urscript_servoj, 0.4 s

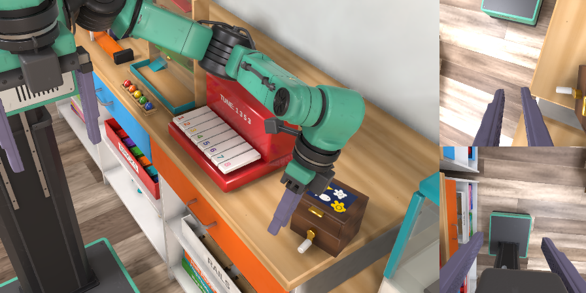R joints 133 16 -96 88 131 -98 73, 417 6 409, 0 0 -100, 0 -100 0, 80. L joints 43 53 -31 89 80 -104 42, 478 315 141, -7 -29 -95, -35 90 -25, 22. Torso joints 755. Camera 874 -75 766, -64 43 -64, 55 83 1
servoj([2.3177, 0.2747, -1.6767, 1.5313, 2.2833, -1.7028, 1.2664]) # right
rq_move(0) # right
servoj([0.7463, 0.9245, -0.5412, 1.5451, 1.3965, -1.8068, 0.7302]) # left
rq_move(185) # left
set_torso([0.755])

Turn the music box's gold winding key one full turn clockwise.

servoj([2.3180, 0.2729, -1.6756, 1.5307, 2.2848, -1.7030, 1.2682]) # right
servoj([0.9383, 0.6441, -0.9727, 1.3472, 0.9225, -1.9060, 0.7799]) # left
rq_move(217) # left
